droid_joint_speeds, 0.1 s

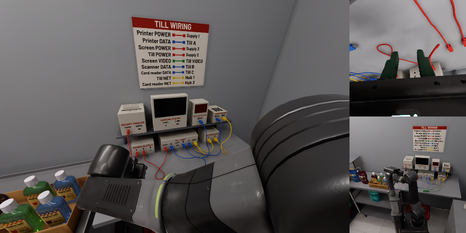R joints -128 18 95 -33 62 88, -85 450 1006, 30 40 -87, -81 58 0, 33. Torso joints 350. Base. Head 60 24. Camera -125 81 1426, 46 79 -41, 86 -51 0

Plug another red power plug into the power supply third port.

[-0.15, 0.37, -0.47, 0.03, -0.03, -0.21, 0.70, 0.000, 0.000, 0.000, 0.00, 0.00, 0.00]
